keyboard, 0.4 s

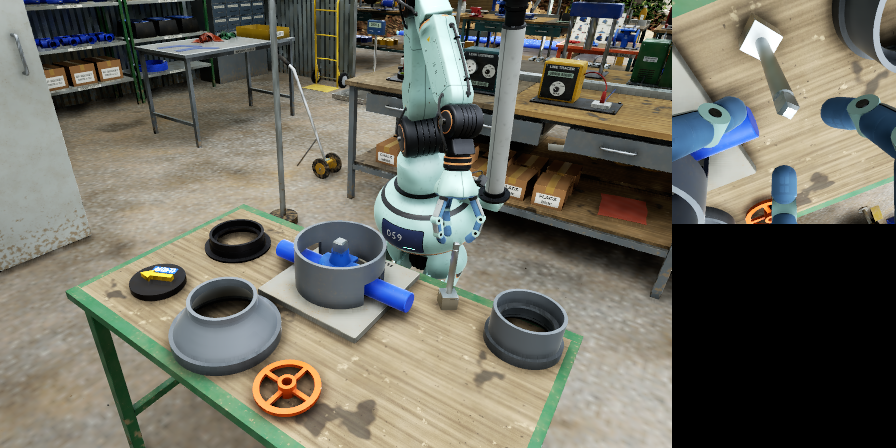R 269 532 900, 1 97 -25, 9 -25 -96, 53, tips 0 -35 147, 30 17 146, -30 17 146. Base. Camera 732, 0 49 87, 100 -1 0

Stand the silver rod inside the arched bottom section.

> d7 f43 s3 l1 x29 thumb 0 18 0 index -13 -8 0 middle 13 -8 0
